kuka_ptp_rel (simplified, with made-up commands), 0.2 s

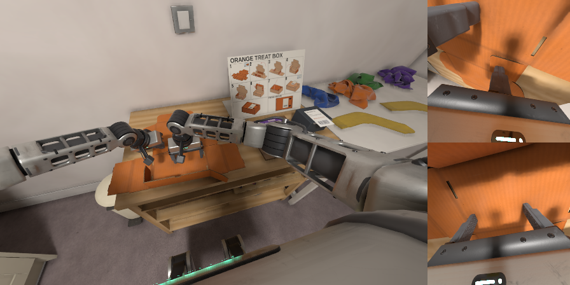R joints 57 9 -76 73 53 -87 62, 468 -4 15, 6 0 -100, 1 100 0, 99. L joints 71 33 -100 83 63 -39 59, 552 101 25, 41 -32 -86, 11 95 -30, 0. Torso joints 397. Base. Head -15 50. Camera 113 -20 516, 62 -17 -76, -26 -97 0

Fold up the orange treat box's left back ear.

R: GRIP(100.0)
